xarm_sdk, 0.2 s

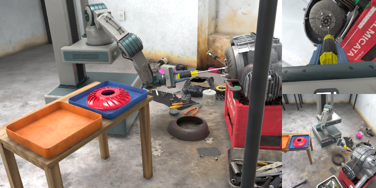R 565 -9 334, 97 13 18, 22 -55 -80, 31. Base. Camera 745 -1589 952, -25 87 -42, 97 25 -6
arm.set_servo_cartesian([565.5, -9.1, 334.2, -77.1, -34.4, -90.1])
arm.set_gripper_position(238)
base.move(0.0, 0.0, 0.0)

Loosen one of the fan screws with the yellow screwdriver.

arm.set_servo_cartesian([567.1, -10.4, 334.2, -67.8, -62.1, -102.3])
arm.set_gripper_position(163)
